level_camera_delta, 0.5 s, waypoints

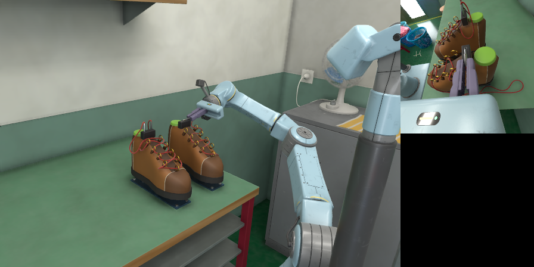R -13 367 1123, -67 27 -69, -72 -1 69, 4. Base. Camera 563, 2 36 93, 100 -5 0

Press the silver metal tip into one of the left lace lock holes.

R502487499511495502496 B500500500
